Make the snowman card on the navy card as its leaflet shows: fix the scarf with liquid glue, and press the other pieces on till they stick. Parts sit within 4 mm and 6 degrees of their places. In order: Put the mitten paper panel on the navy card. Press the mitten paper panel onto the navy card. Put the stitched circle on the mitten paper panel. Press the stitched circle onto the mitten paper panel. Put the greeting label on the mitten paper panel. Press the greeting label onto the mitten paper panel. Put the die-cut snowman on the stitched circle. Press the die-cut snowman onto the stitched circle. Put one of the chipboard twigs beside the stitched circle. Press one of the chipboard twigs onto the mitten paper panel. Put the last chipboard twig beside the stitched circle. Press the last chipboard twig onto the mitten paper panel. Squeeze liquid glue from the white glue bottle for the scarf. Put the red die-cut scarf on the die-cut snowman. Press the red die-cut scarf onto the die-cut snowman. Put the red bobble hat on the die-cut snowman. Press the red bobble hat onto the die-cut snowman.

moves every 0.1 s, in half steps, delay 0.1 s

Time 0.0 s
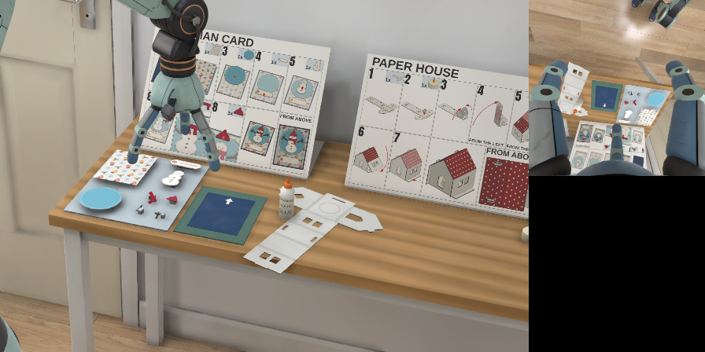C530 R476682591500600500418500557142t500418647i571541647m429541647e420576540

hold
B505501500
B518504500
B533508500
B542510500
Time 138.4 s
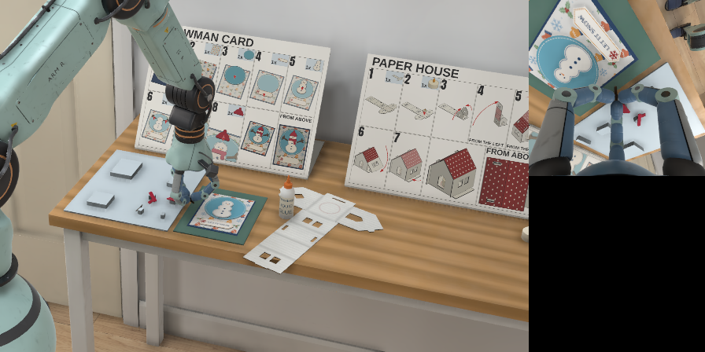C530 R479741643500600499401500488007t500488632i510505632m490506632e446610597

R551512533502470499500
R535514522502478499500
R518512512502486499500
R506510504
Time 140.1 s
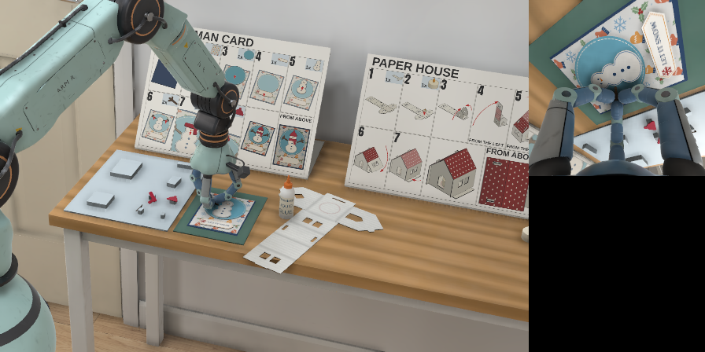C530 R489747650500600499404500472007t500488632i510506632m490506632e452622601

hold
Ri503502500m497502500
Rm498501500
hold
Rt500500501
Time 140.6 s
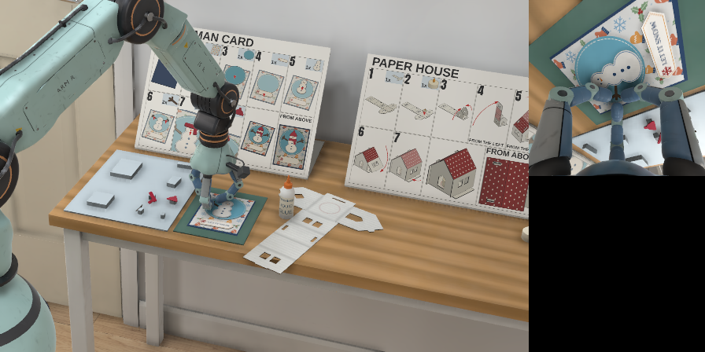C530 R489747650500600499404500472016t500484632i513508632m487508632e452622601

R500498500
R500496500i501500500
R500496500
R500494500
R500494500
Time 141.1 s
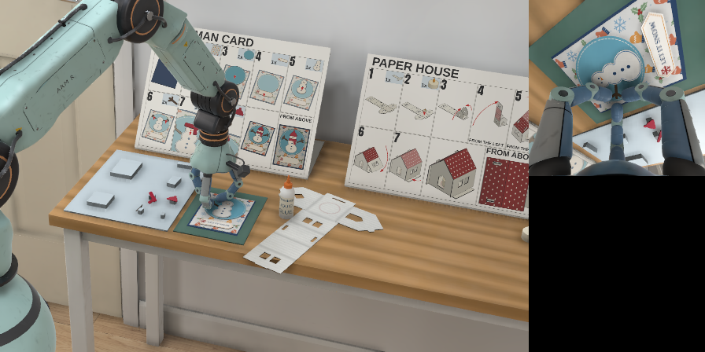C530 R489746650500600500404500472016t500484633i514508632m487508632e452622601

R500496500
R500498500
hold
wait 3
R504500505514500497500
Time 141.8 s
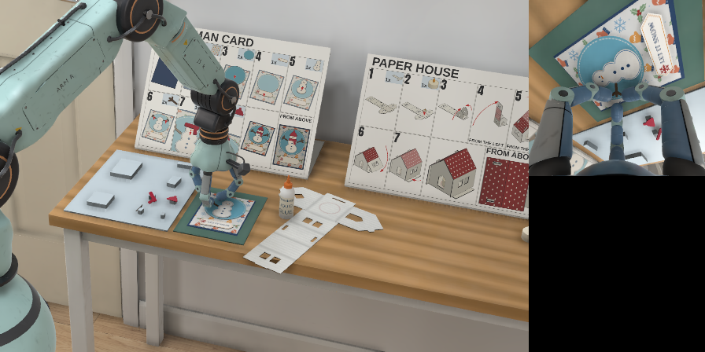C530 R489745650500600499404500472016t500484633i514508632m487508632e452621600

R506500510524500495500
R509500511518500497500
R509500511512500497500
R506504508
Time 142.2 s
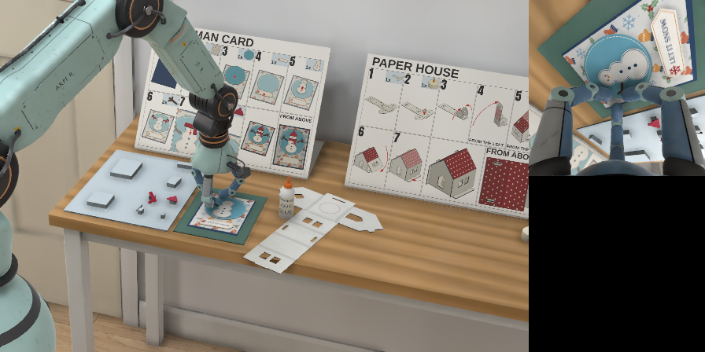C530 R490745652503599511404506472016t500484633i514508632m487508632e452619599

R502508504
R499510498
R499508498
R499508498
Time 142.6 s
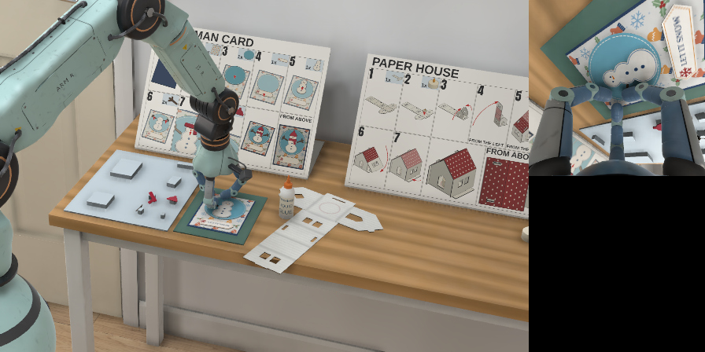C530 R491747653503599513404507472016t500484633i514508632m487508632e453619599

R499508498i501501502
R498508501
Ri502502504
hold
Ri503503505
